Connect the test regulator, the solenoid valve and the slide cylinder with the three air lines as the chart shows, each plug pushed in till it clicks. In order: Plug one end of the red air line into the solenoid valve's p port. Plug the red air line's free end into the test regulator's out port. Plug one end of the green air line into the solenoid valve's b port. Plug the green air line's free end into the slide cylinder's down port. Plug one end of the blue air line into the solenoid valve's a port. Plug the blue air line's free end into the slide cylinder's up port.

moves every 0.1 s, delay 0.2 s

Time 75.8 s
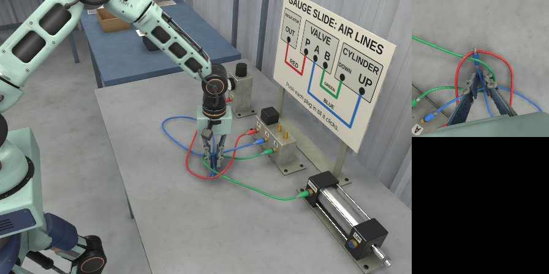C539 R504683445500600501400500498006e439554438

hold
hold
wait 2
R500499499495501500500
R500498498490502500500
R500497498486503500500
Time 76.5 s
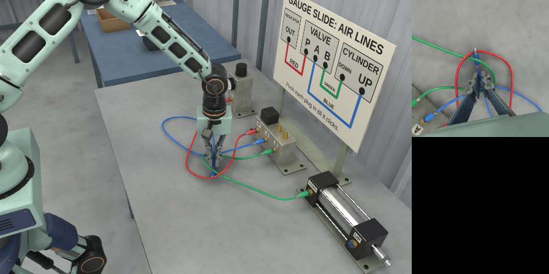C539 R504683444500600500400500498005e439555439

R499497496483505500500
R499497495482505500500
R499497496482504501500
R499497496483504501500
R499497496485504501500
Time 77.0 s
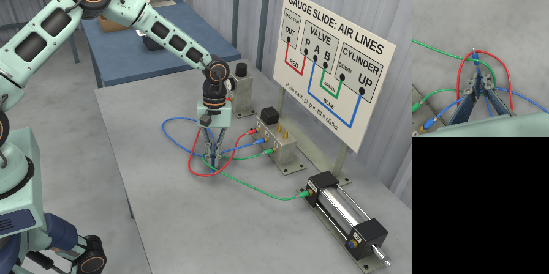C539 R504681443498596472400500505005e432567452

R499498497488503501500
R500499498492502501500
R500500499496501500500
hold
hold
